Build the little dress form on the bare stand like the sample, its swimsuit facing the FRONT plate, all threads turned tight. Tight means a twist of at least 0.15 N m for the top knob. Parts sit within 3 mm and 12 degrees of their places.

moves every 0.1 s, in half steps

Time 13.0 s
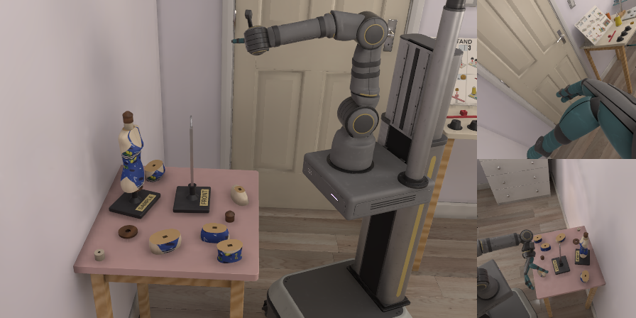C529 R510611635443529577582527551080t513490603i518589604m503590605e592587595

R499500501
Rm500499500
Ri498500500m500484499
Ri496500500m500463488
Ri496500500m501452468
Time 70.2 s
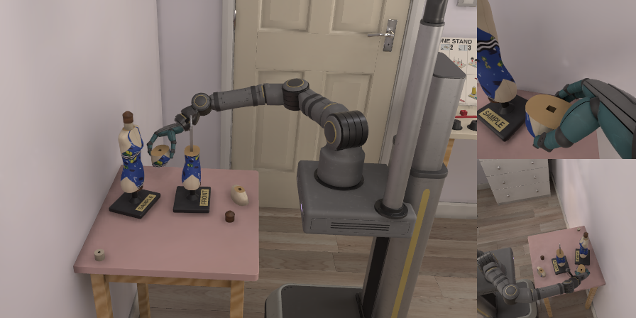C529 R443692602489571430401500515051t512504605i520568605m505567605e551651630

R541376462499496499500
R538376462499494499500e537428503
R538376462500492500500
R537376461500490500500
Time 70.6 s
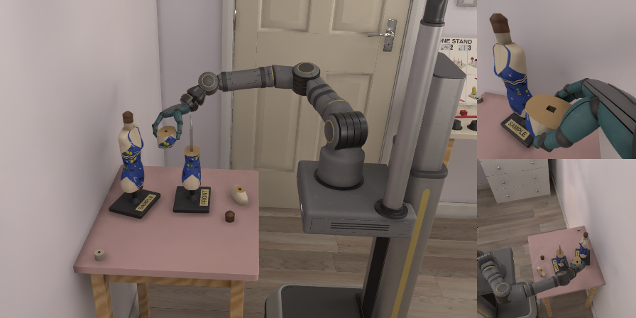C529 R450672596491571430401500512051t512504605i520568605m505567605e558637631

R536374459500486500500
R534374458500484500500
R533374456499482499500
R536378456499482499500e507462484
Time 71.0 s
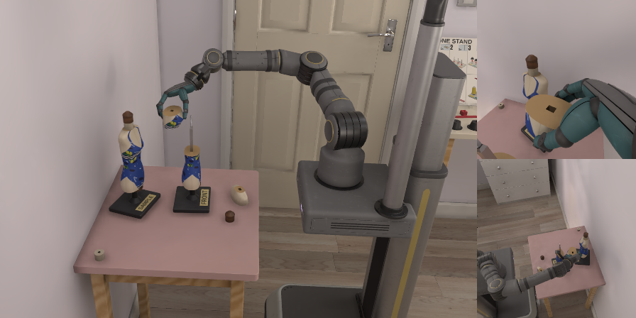C529 R456651589498571430400500504051t512504605i520568605m505567605e561628629

R539380454499482499500t503524497
R548396447500480500500
R561420437499478501500
R566456435499478501500
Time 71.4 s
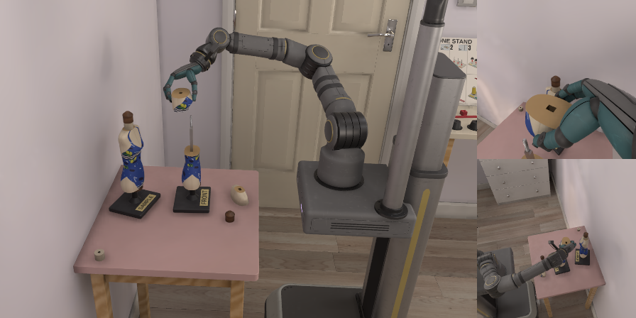C529 R464635580505571430400500492051t514504605i520569605m505567605e563622626

R560490441500480500500
R543510458499486499500
R524514476
Rt501523498
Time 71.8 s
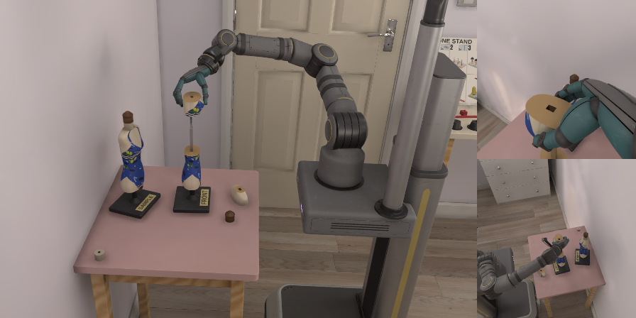C529 R472635574511571430401500485051t514504605i520569605m505567605e567621627

R501502499
hold
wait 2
R494506500501496499500
R490514499503492497500
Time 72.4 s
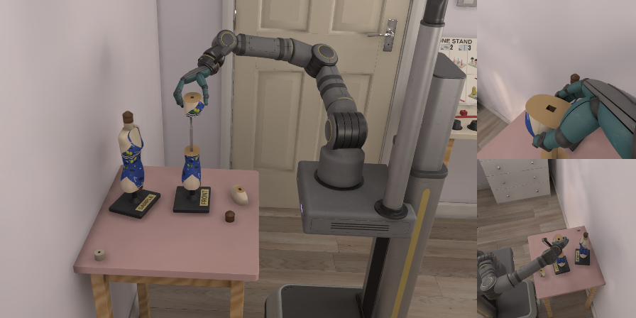C529 R472636574511570430401500485051t514504605i520569605m505567605e567621627

R490524499
R494534500
R499538501
R500540500
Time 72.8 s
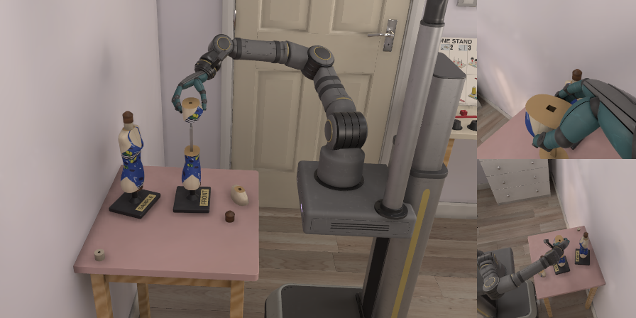C529 R471640573514571431402502481051t514504605i520569605m505567605e565623628

R500542500
R499542501e500522511
R499544501
R499550501t500523498
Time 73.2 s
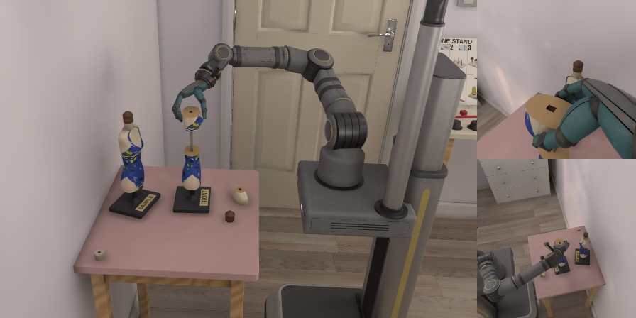C529 R471647574514571431402502481051t514504605i520569605m505567605e565626629

R500566500
R500578500
R500578500
R500568500
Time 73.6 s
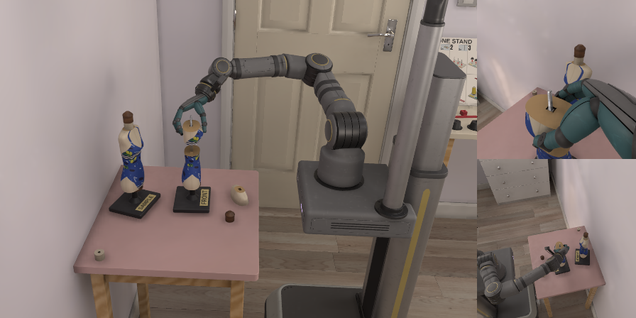C529 R471659574514571431402502481051t513504605i520568605m505567605e565630631

R500552500
R500536500
R499520499
hold
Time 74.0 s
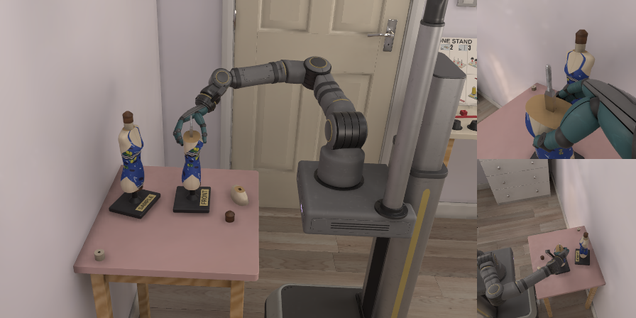C529 R471666573514571431402502481051t513504605i520568605m505567605e565633632

hold
hold
R499500501500498500500t501518499i499491499m500492498
Rt500506500i500497500m500497499
Rt500499500i500501500m500501500
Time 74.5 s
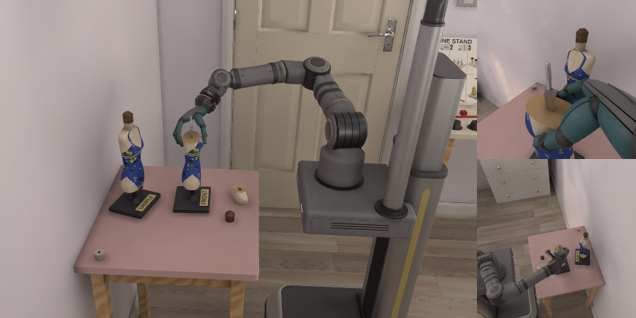C529 R471666574515571431402502481052t513503605i520569605m506567605e565633632

R500500500500498500500t500499500i500501500m500501500
Rt500499500i500502500m500502500
R500498503500498500500t500498500i500502500m500502500
R496488518500498500500t500495500i500508500m500508500
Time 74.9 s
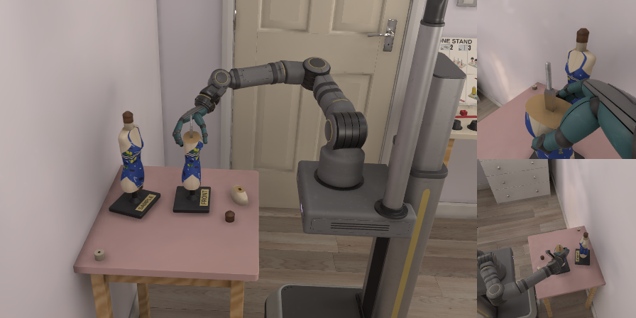C529 R471667574515571431402502480057t513501604i521571605m506570605e565633632

R493480541t500492500i500511500m500512500
R499484571500496500500t500495500
R509502592500494500500t499500500e515532513
R530532596499490501500t500503500
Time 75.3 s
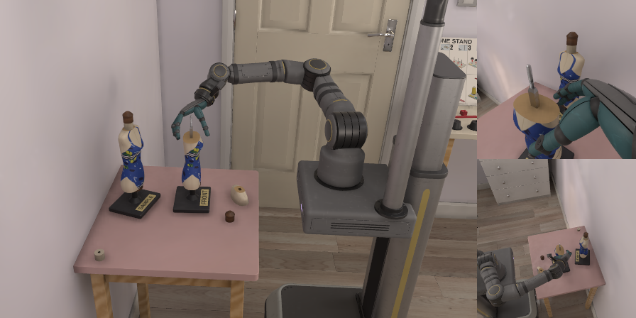C529 R470664581516571432402502479074t513494605i521581606m506580606e566635633

R550558588499488501500
R572578561499480501500
R585586532500470500500
R592588499500464500500
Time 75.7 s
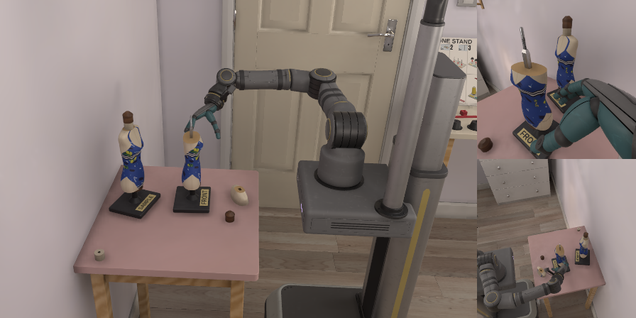C529 R479674594521571432404500471072t513497605i521582606m506581605e573644636

R594588475500464500500e541548507
R589588460500472500500e548548506
R584586451500482500500
R571576452500490500500
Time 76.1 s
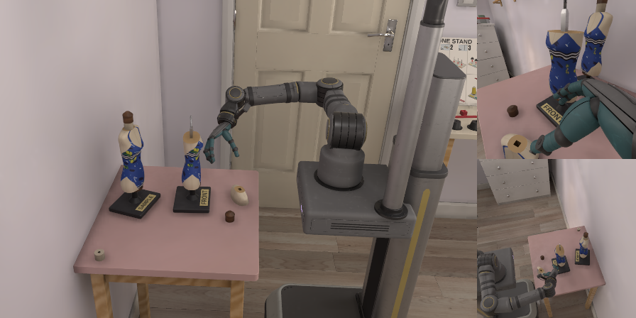C529 R496690590533571438412500453072t513497605i521582606m506581605e580652637

R557566458500496500500
R534542472
R516522485
hold
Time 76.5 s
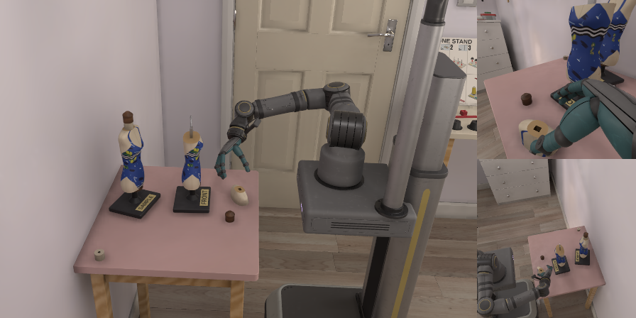C529 R503698584534571438412500452072t513497605i521582606m506581605e586655637

hold
hold
R503516494500502500500t500503500i499498500m500498500
R506532489500504500500t500505500i499496500m500495500
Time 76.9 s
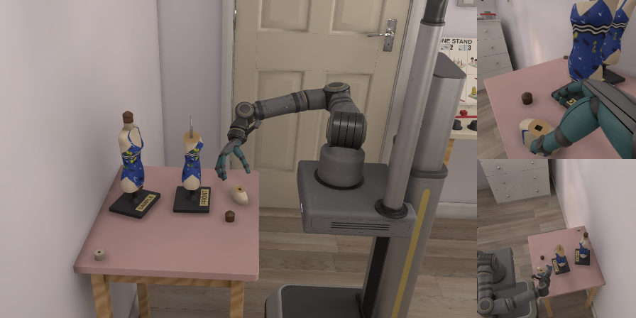C529 R504700584534571438412500452069t513499605i520581606m506581605e586655637

R510548482i500496500
R511554480t500504500i500496500m500495500
R511554480t500504500i500496500m500495500
R510550482t500505500i500496500m500495500
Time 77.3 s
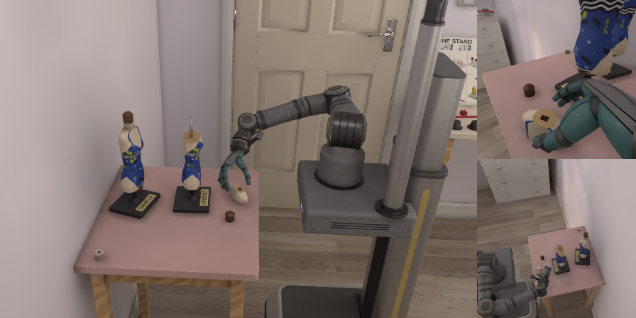C529 R506708581533571438412500453058t513504605i520575606m506574605e587658637

R507542484i500496500m500495500e501520499
R504532487t500504500i500496500m500495500e501518499
R501520493t500504500i500496500m500495500
R501510496t500504500i500496500m500495500
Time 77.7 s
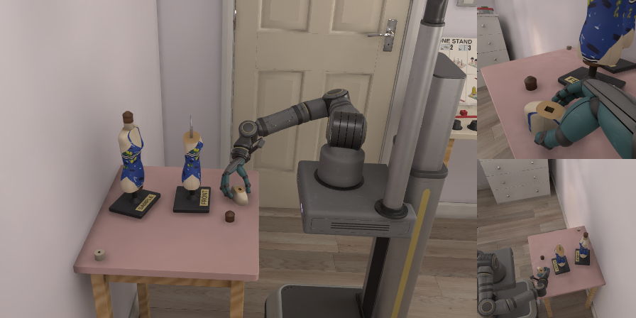C529 R507714579533571438412500453048t513508605i520571606m506568605e587661637

R500504497500498500500t500504500i500496500m500495500
Rt500504500i500495500m500495500
R500502500t500504500i500495500m500495500
R500502500500498500500t500504500i500495500m500495500
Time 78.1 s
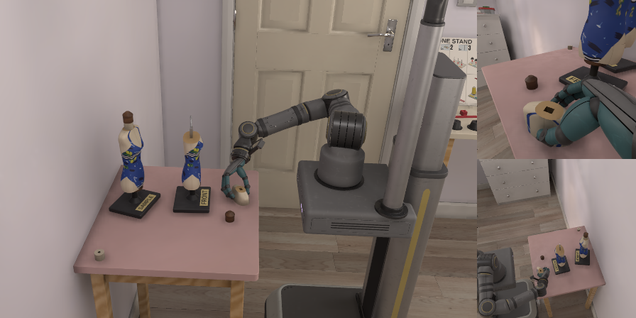C529 R507714579533571438412500452040t513512605i520565606m506563606e587661637

Rt500499500i500495500m500499500
Ri500495500
Ri500494500
Ri500497500
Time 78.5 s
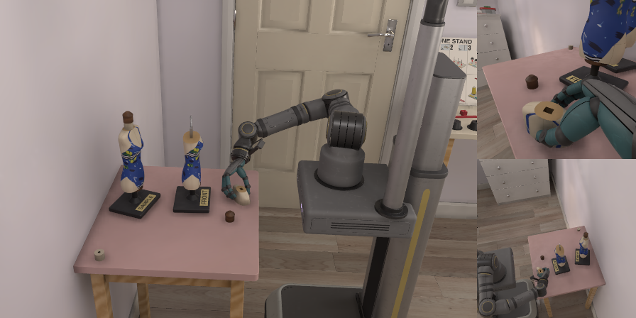C529 R507714579534571438412500452039t513510605i520561606m506563606e586661637

Rt500510499i500497499m500495499
Rt501518497i499494498m500492497
R496486504t501522496i499492498m499490497
R490464510i499491498
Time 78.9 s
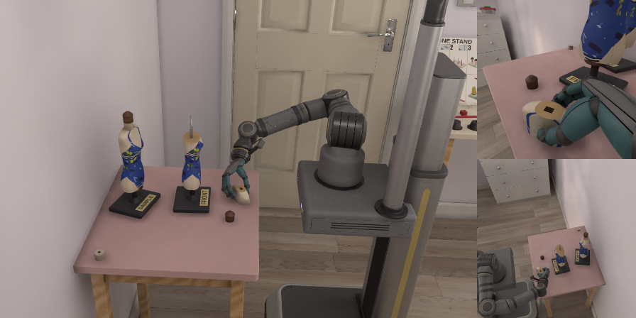C529 R507713579534571438412500452035t513513604i520560605m505561605e586661637

R483432517500502500500t501521496i499489498m499490497
R477404522500504500500e500462503
R472382525500506500500e499452504
R469370525500508500500
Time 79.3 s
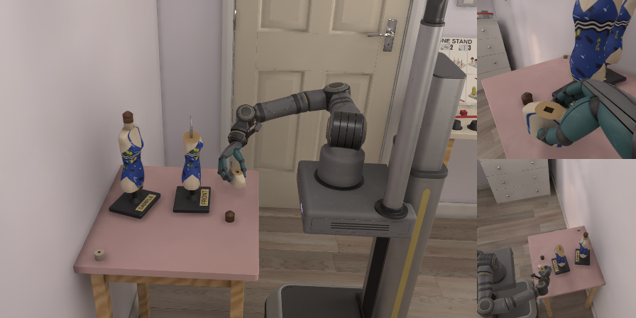C529 R503698582532571438411500454035t513513604i520560606m505561605e586655637

R466364522499512499500t502523495i499489497m500489497
R465362518499514499500e492444497
R462360512499518499500e492440494
R458362505500522500500e493442493
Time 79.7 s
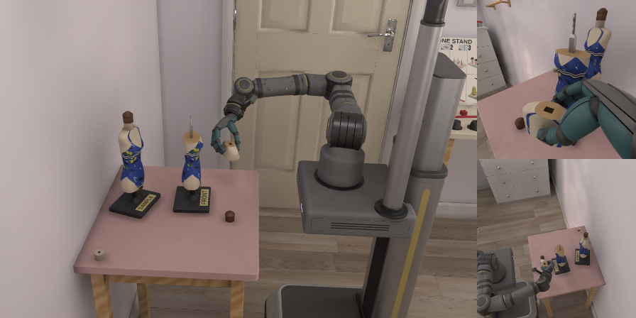C529 R497675586527571435408500461034t513513605i520559605m505561605e585645637

R455362500500528500500
R451366493500532500500
R448368487499532501500
R441372480499532501500
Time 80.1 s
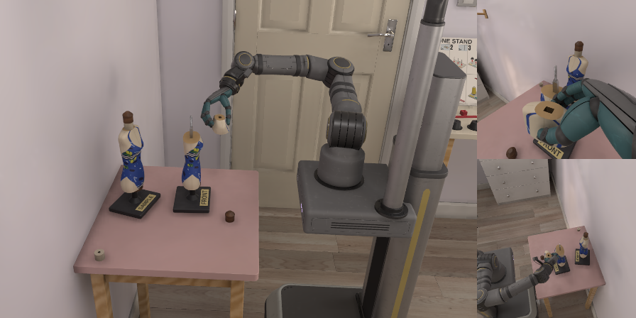C529 R488653584516571432402500478034t513513605i520559605m505561605e584633634

R432382468499526501500
R421400454500518500500
R418432448500512500500
R424470449499510501500
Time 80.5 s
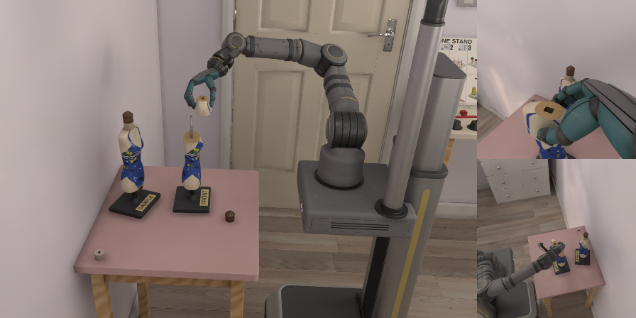C529 R476638577509571430401501488034t513513605i520559605m505561605e575622629

R442496461499510501500
hold
R486504491
hold
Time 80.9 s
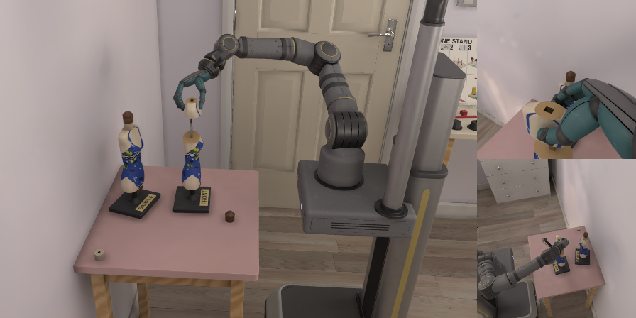C529 R470638573506571430400500492034t513513605i520559605m505561605e569619627

hold
hold
R496506501499502501500
R493512501499504504500
R493522501e501516510
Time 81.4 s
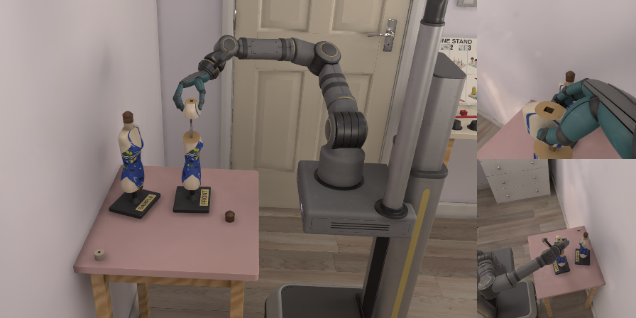C529 R470639574505571429400499493034t513513605i520559605m505561605e569619627

R496530501
R497536500
R499538499
R500538500
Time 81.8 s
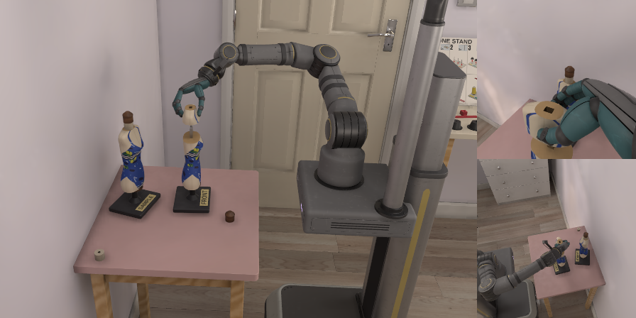C529 R469644574503570429400498494034t513513605i520559605m505561605e569622629

R500538500
R500538500
R499540501
R500542500
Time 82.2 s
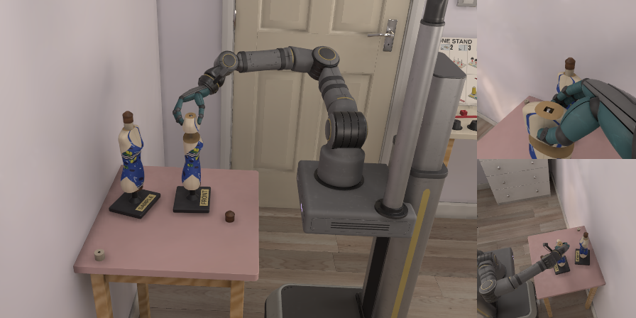C529 R469651574503570429400498494034t513513605i520559605m505561605e570624630

R500544500
R500538500t503523494i498489497
R500528500
R500516500
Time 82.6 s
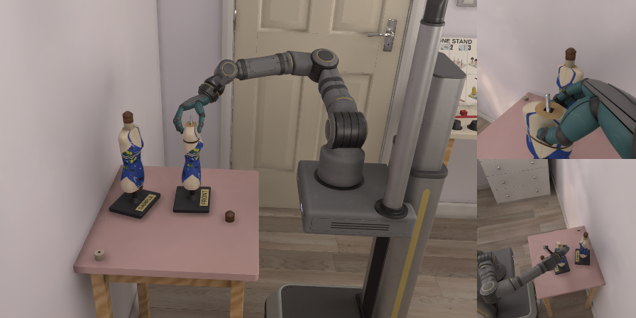C529 R469657574503571429400498493034t514513604i520560605m505561605e570626631

hold
R497502500
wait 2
Rt501517497i499491498m500492498
R499500501500498500500t500506499i500497499m500497499
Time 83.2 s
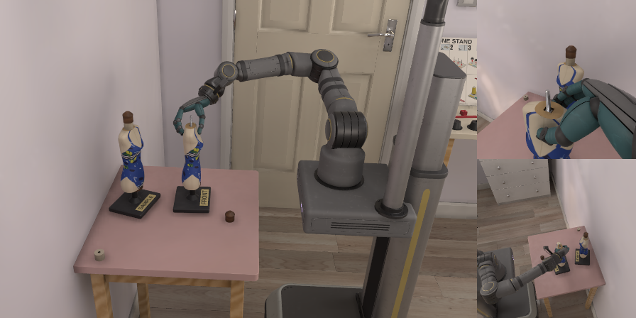C529 R469658574503571429400498493035t514513604i520560605m505561605e569626631

Rt500499500i500501500m500501500
Rt500499500i500502500m500502500
R499500499500498500500t500499500i500502500m500502500
R499496499t500499500i500503500m500502500
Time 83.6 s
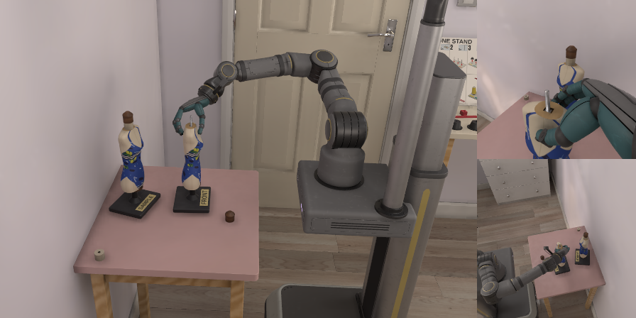C529 R469658574504571429400498492039t514510604i520562605m505563605e569627631

R497478500500498500500t500495500i500507500m500506500
R492456497501500499500t500490500i500512500m500511500
R476440473504510499500t499492500m500510500
R459436442507522499500t499497500
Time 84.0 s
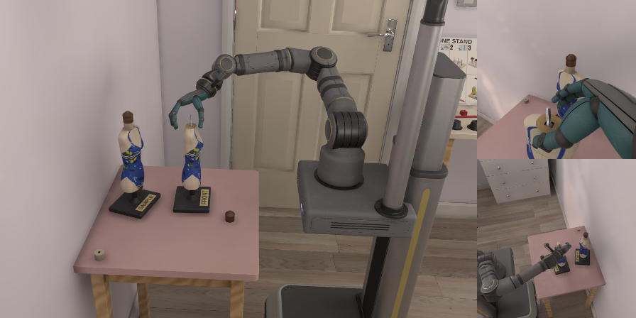C529 R467651572503571430400499494058t513502604i520573605m505573606e568624629

R443448410507532499500
R432468393506532500500i500501500
R423492388504526499500
R417512388503518500500e419454406
